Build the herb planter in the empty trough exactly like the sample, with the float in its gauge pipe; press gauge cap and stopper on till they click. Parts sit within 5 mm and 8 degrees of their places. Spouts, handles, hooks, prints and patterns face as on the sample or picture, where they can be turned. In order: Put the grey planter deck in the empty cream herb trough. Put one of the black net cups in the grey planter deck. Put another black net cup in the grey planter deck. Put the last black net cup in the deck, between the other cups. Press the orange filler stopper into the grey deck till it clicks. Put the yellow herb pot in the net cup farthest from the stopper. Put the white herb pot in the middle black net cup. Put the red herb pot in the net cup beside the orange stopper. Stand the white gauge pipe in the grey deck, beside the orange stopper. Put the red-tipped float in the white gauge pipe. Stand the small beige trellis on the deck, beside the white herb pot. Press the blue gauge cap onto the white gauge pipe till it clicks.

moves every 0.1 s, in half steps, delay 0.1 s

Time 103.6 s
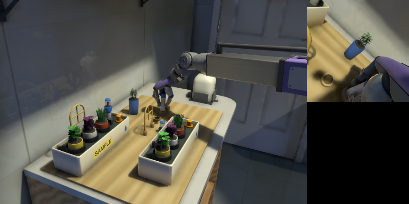C523 R510613505506600504409504542025t515527622i523564623m507568624r492529566l483531558e552558477

Rt500498500m500502499l500500506
Rr500501506l500501508
Ri501501500r500501504l500501506
R503490501r500501503l500501506
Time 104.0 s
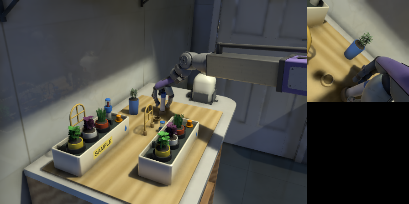C523 R510613505506600504409504542030t515525622i523570623m507570623r492530574l482531566e552558477

R503474501498498504500r500501503l500501502
R504460502497498507500l500501502
R505452504495498508500
R506456506494498506500
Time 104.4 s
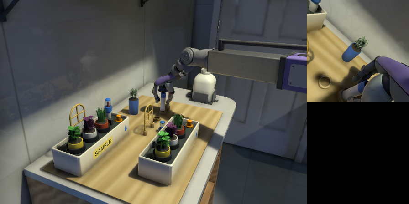C523 R511607505503600503409502541030t515525622i524570623m507570623r492531578l482532570e553555478

R505464504496498505500
R504476502
hold
hold
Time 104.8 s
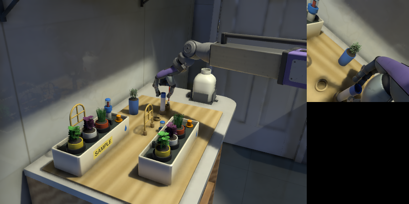C523 R511601506500600500408500540030t515525622i524570623m507570623r492532578l482532570e555550480

hold
Rt500503500i500497500m500497500
Rt500505500i500495500m500496500
Ri500495500m500496500
Rt500504500i500495500m500496500
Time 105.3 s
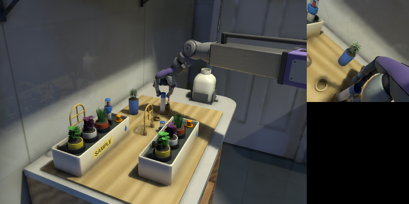C523 R511601506500600500408500540024t515528622i524567623m507567623r492532578l482532570e555550480

Rt500504500i500495499m500496500
Rt500504500i500495499m500496500
Rt500504500i500496499m500495500
Rt500501500i500503501m499500500
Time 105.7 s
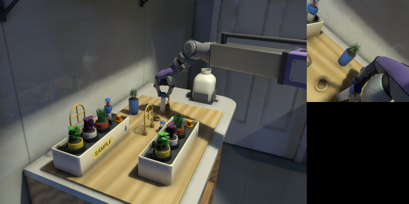C523 R511601506500600500408500540016t515531622i524562622m507563623r492532578l482532570e555550480

Rt501506498i499500500m500498499r500499498
Rt501512495i499497499m500496497r500499496l501499497
Rt501508497i499497499m500496498l502499496
Rt500505498r500499496
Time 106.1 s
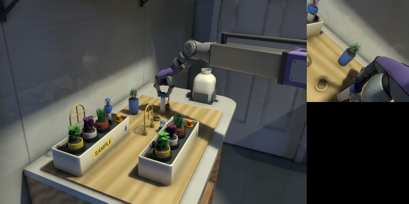C523 R511601506500600500408500540014t515534621i524563623m507563623r492531576l482532568e555550480

R502488499t500506498i499497499m499495498r500499496l501499496
R502474499t500508497i499496499m500494498r500499496l501499496
R502458499r500499496l501499496
R502448499r500499496l501500496
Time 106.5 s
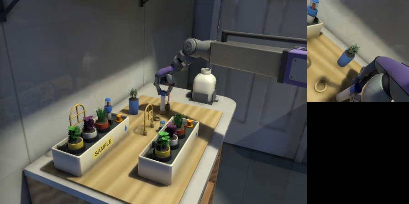C523 R511597506500600500408500540014t515534621i523562622m506563622r492529572l483530562e555546480

R505438490r500499496
R510424473r500499496l501500498
R517420450r500499496l500500498
R523430426
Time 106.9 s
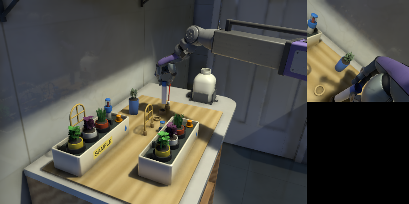C523 R512584501500600500408500540014t515534621i523562622m507563622r492528568l484530559e557534475

R525452406t501510497m499494498r500500497l500501499
R528472395t501511496i499495499m499493497r500500497l500501499
R530486391t501512496i499494499m499492497
R531496388m500492497r500501498
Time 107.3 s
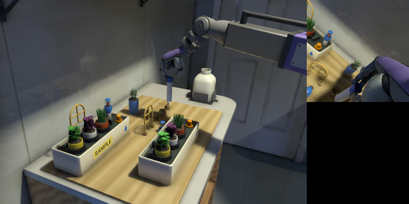C523 R517577484500600501408500540014t515534621i523562622m506563622r492528565l483531557e561529461

R532500390498500501500
R530502395r499501498
R524510416
R517520443
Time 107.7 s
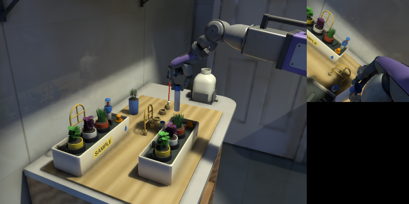C523 R523578461500600501408499540013t515534621i523562623m506562622r492529564l483531556e570530437

R509522472
R504512491t500510497i500496499m500494498
Rt500508498i500497499m500495498
R503498501
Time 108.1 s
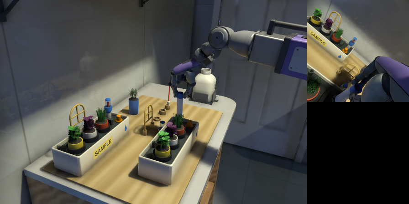C523 R524581457500600500408500540014t515533621i524562622m506563622r492529564l483531556e571533434

Rr500500499
R502502499
R500516500501500502500
R500532500502500503500
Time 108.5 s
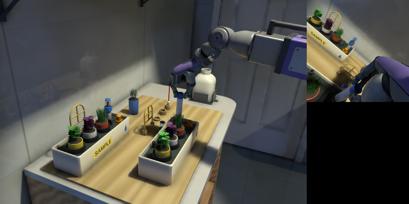C523 R524582457500600500408499540014t515533622i524562622m506563622r492529564l483531556e571534434

R502544499502500503500
R503546501
R503544501
R503544501
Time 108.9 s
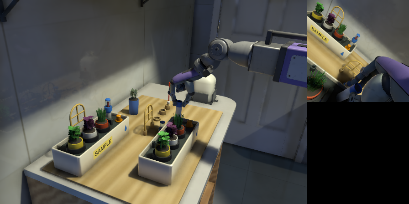C523 R523590457498600501408498540014t515533622i524562622m506563622r492529564l483531556e572540434

R502542499
R502534499
R503524501
R503516501
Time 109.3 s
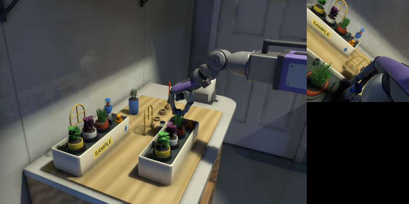C523 R524599457498600501408498540014t515533622i524562622m506563622r492529564l483531556e572548434

hold
hold
hold
Rt500506498i499498500m500496499
Rt500502500i500499500m500499500
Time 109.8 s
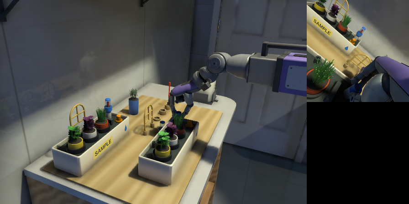C523 R524600457498600501408498540014t515533622i524562622m506563622r492529564l483531556e572549434

Rt500499500i500500499m500501500r500500501
Ri500501500r500500501
Rt500499500r500500499
Ri500502500m500501500r500500499
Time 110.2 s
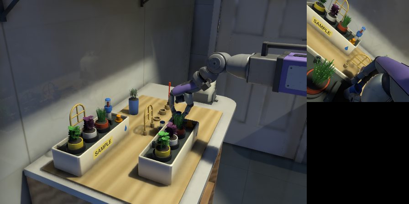C523 R524600457498600501408498540017t514532622i524563623m506564623r492529565l483531557e572549434

R501496502t500497500i500503500m500503500
R501490502t500497500m500504500
R502474499t500496500i500502500r500500503l500500502
R502454503i500502500l500500509
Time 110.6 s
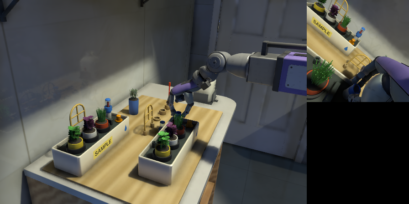C523 R523598457498600501408498540024t514528622i524566623m506568623r492529565l483531557e572547434

R501434525t501498500r499501509l500500506
R500424554l500501508
R497438584i500501500l500501505
R494458606r500501503l500501504
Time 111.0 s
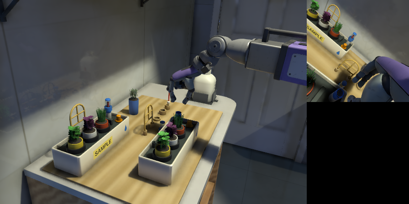C523 R523585466498600501408498540026t515527622i524568623m506568623r491530574l482531566e570536442

R494480618499500498500r500501503
R495490620l500501502
R495496620r500501502l500501502
R495498620l500500503
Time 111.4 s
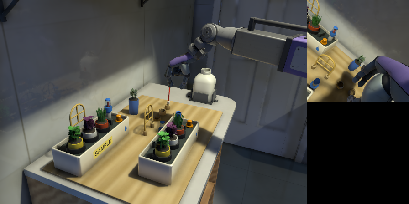C523 R522582487499600500408499540027t515527622i524568623m506568623r491531577l482532568e567534459

R494500622500500500500
R494500622
R496500617
R495502608502500499500
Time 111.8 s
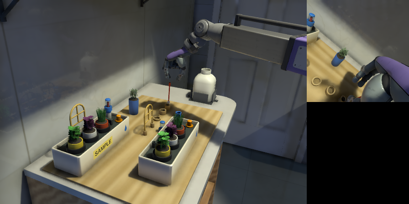C523 R520583514499600500408500540027t515527622i524568623m506568623r492531578l482532570e563534487

R497512581
R499520549
R501516521
hold
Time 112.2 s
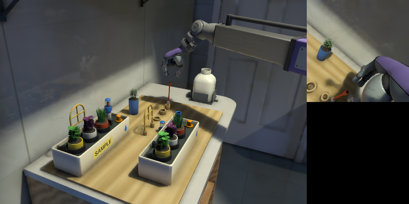C523 R519586526500600500408500540027t515527622i524568623m506568623r492531578l482532570e561536499

hold
hold
R502514499t500503500i500499500m500497500
R501528497i500498500
R501538497t500503500
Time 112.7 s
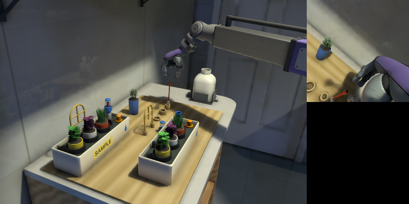C523 R519587526500600500408500540026t515527622i524568623m506568623r492531578l482532570e561537499

R502534499t500501500m501500500
R503528498t500505498m500498499r500500499l501500500
R503518498t500501500i500501500m500499500l500501500
R502508499m499500500
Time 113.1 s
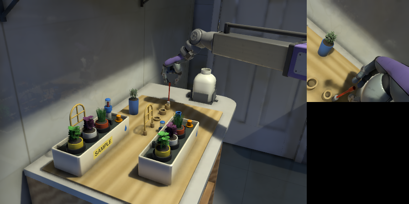C523 R519595526500600500408500540020t515531622i524566623m507565623r492531578l482532570e561544498

Rt500504499i499499500m500498500r500499498
Rt501511496i499495499m500495498r500499496l501499496
Rt501512496i499494499m500494498r500499496l502499496
Rt500494502i501500501m500503501r500500501l500500501
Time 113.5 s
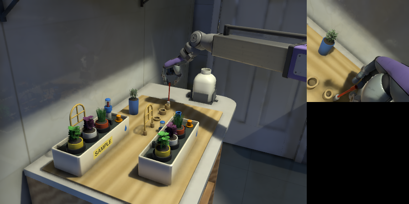C523 R519596526500600500408500540013t515536620i523565622m506563622r492531577l482532569e561545498

Rt499494503m500501502l500501504
Rt499497503i501499501m500499502
Ri500494499m500496500
Rt500504500i500494499m500495500
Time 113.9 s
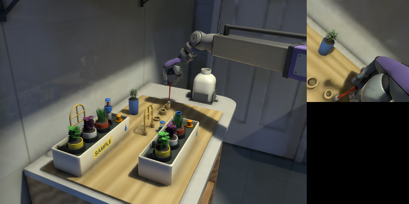C523 R519596526500600500408500540012t515535622i524563623m506561623r492531578l482532570e561545498

Rt500505500i500495499m500495500
Ri500495499m500495500
Rt500504500i500495499m500495500
Rt500501499i499499499m500499499
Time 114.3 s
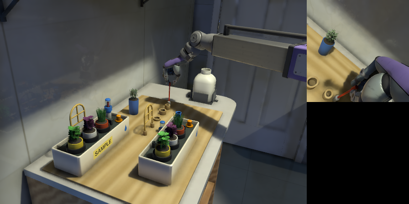C523 R519596526500600500408500540003t515539622i524558622m506556623r492531578l482532570e561545498

Rt501506497i499498499m500499498r500500497l501500498
Rr500499496l501499496
R503488498i499496499m500498499r500499496
R503472498r500499496l501499496
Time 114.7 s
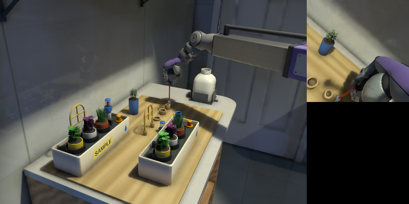C523 R519596526500600500408500540000t515541621i524557622m506554621r492531576l482532568e561545498

R502456499i499495499m500498500r500499496l501499496
R502448499t502504499r500499496
R501436495r500499496l501500498
R503414486
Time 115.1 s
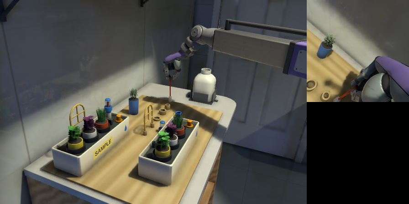C523 R519589526500600500408500540000t514540621i524556622m506553622r492530572l483531563e562539498

R503402470
R505402450i499497499r500500497
R508418428t502506498
R510438408t502507498i499496499r500500497l500500499
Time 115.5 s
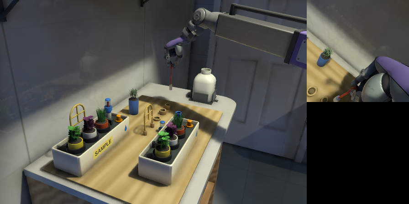C523 R520569519500600501408500540000t515540621i524556622m506552622r492529570l483531562e563521489

R509462394r500500497l501500498
R509480387t502507497m500498499r500500496
R510492384l501500498
R511496383t502507497r499500497
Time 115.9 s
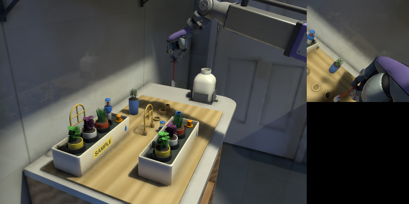C523 R521563501500600501408500540000t515541622i524556622m506552622r492529567l483531559e565517474

R510498384
R511500383
R511500386
R510502389
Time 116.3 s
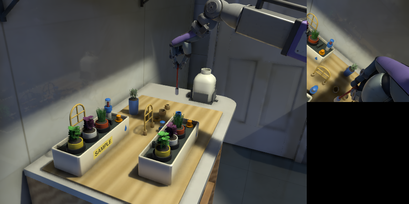C523 R523562478500600501408500540000t515541621i524556622m506552621r492529566l483531558e568517453

R508508409
R506520440
R503522470
R503512489
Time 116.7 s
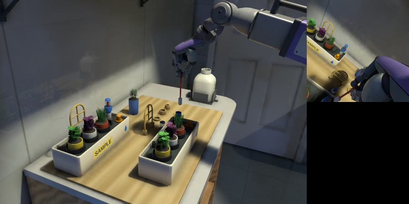C523 R524565459500600501408500540000t515541621i524556622m506552621r492529566l483531558e571519437

hold
hold
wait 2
R503500501
hold
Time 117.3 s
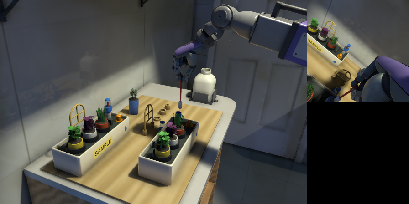C523 R524566458500600500408500540000t515541621i524556622m506552621r492529566l483531558e571521435

R501500502
hold
hold
R503498501
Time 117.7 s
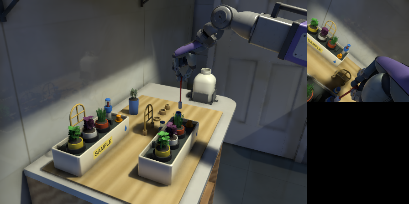C523 R524567458500600500408500540000t515541621i524556622m506552621r492529566l483531558e571521436

hold
R503502498499500503500
R504510495495500508500
R506526494495500508500
R503544498497500507500
R502558499
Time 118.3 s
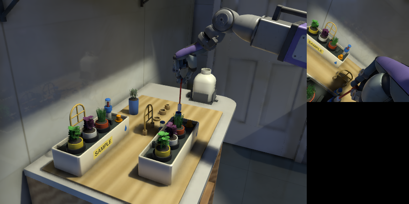C523 R524569457497600498408498540000t515541621i524556622m506552621r492529566l483531558e573524436

R503562501
R503562501
R503562501
R502558499
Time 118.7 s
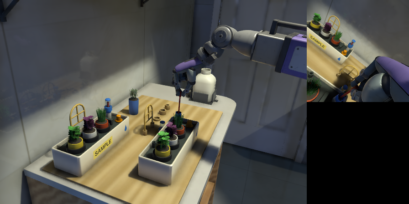C523 R524583457495600498408497540000t515541621i524556622m506552621r492529566l483531558e574537435

R502554499
R502542499
R503528501t503507498r500500498
R503514501
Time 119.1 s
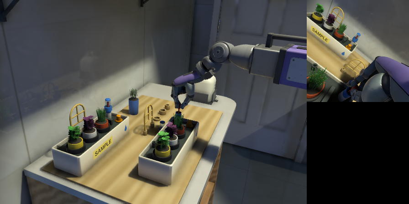C523 R524593457495600498408497540000t515541621i524556622m506552621r492529566l483531558e574543435

R503506501
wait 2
Rt502505498
Rt501502500i500499500m500499500r500500499l500500501
R501496502t500499500i500501500m500501500r500500501l500500501
